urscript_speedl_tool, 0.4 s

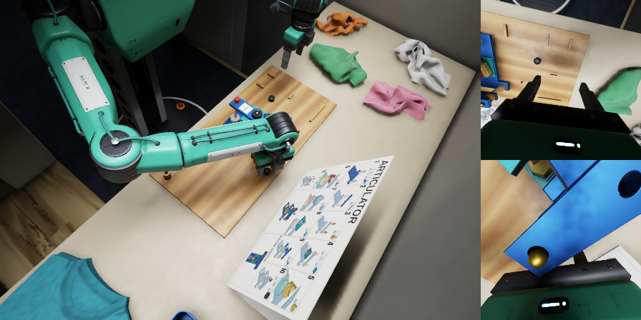R 140 785 413, 0 100 -1, 94 0 35, 38. L 220 660 772, 0 100 0, 62 0 79, 80. Base. Camera 1612, 6 87 49, 100 -7 0

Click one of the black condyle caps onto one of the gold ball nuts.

speedl(in_tool([0.000, 0.001, 0.000, 0.00, 0.00, 0.00]), a=5) # right
rq_move(253) # right
speedl(in_tool([0.000, 0.000, 0.000, 0.00, 0.00, 0.00]), a=5) # left
rq_move(70) # left
set_base([0.000, 0.000, 0.000])
